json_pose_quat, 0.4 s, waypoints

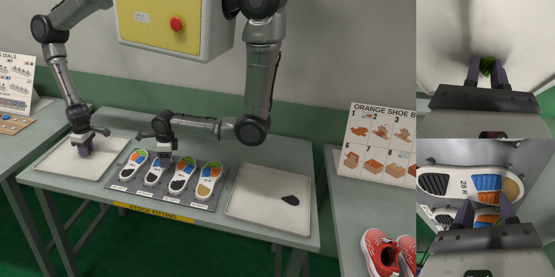R 8 63 55, 0 1 -100, 86 51 0, 50. L -78 410 19, 1 0 -100, -96 -29 -1, 25. Base. Camera -726 -483 767, 74 37 -55, 47 -88 5
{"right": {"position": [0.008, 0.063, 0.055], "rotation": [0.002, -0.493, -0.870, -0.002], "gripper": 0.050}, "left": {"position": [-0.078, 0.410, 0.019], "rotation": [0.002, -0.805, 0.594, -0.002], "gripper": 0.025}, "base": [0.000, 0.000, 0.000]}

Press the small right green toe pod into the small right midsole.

{"right": {"position": [-0.007, 0.052, 0.045]}, "left": {"gripper": 0.013}}
